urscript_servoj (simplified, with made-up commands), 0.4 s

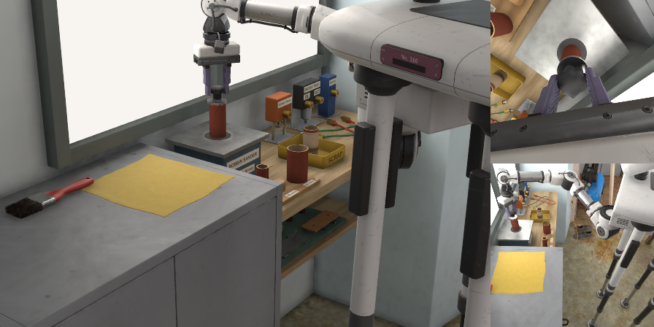R joints 34 114 -89 76 -66 97 56, 812 70 252, 0 1 -100, 22 98 1, 38. Torso joints 569. Base. Camera -844 1050 815, 78 -50 -37, -54 -84 0
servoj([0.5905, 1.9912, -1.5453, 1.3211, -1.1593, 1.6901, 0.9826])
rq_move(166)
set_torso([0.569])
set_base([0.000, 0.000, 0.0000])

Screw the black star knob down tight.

servoj([0.5863, 2.0086, -1.5677, 1.3252, -1.1522, 1.6791, 1.9147])
rq_move(189)
set_base([0.000, 0.000, -0.0001])
